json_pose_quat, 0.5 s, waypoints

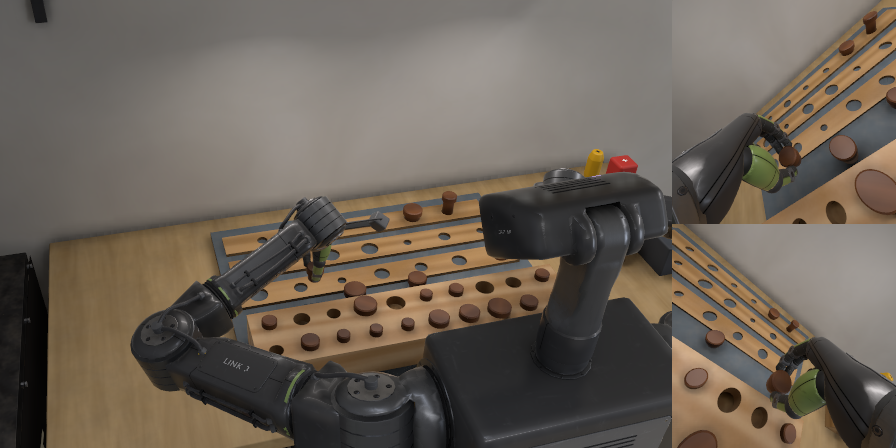R 483 -185 140, 4 0 -100, 100 4 4, 30, tips 15 24 124, 24 68 125, 7 69 125, -10 41 58, -22 41 52. L 521 166 123, 4 1 -100, -100 7 -4, 25, tips 15 -26 124, 24 -67 126, 6 -65 124, -10 -41 58, -22 -41 53. Base. Camera -486 434 1035, 75 -23 -61, -27 -96 3
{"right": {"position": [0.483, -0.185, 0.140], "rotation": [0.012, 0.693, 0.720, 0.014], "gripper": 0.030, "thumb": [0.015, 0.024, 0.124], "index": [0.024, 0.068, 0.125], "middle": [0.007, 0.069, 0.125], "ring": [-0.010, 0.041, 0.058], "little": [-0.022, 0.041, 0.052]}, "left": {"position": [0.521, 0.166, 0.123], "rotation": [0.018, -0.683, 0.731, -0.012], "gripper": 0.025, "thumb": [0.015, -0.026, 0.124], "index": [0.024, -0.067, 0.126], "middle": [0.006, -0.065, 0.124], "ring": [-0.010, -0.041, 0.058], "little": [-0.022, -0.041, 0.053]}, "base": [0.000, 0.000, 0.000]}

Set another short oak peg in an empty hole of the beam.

{"right": {"position": [0.438, -0.198, 0.129], "rotation": [0.011, 0.710, 0.704, 0.009], "gripper": 0.015, "thumb": [0.016, 0.040, 0.120], "index": [0.023, 0.060, 0.123], "middle": [0.006, 0.062, 0.123], "ring": [-0.011, 0.043, 0.056], "little": [-0.022, 0.042, 0.051]}, "left": {"position": [0.442, 0.151, 0.130], "rotation": [0.012, -0.653, 0.757, -0.009], "gripper": 0.010, "thumb": [0.017, -0.042, 0.119], "index": [0.022, -0.057, 0.122], "middle": [0.006, -0.059, 0.122], "ring": [-0.010, -0.042, 0.056], "little": [-0.021, -0.041, 0.051]}}
